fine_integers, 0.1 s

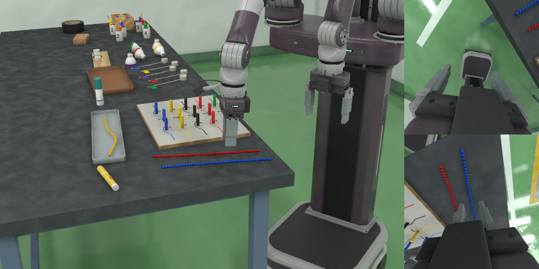R 599 -53 873, 7 -3 -100, 73 68 3, 32. L 380 123 907, 0 0 -100, 0 -100 0, 94. Camera 1675 654 1470, -73 -54 -41, -59 81 -2
59912,-5333,87283,12243,28126,17,3230,38006,12296,90685,-31408,2,25,9400

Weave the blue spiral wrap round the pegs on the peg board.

59857,-5415,84449,12298,28266,-200,2679,38042,12306,90665,-31406,2,16,9400
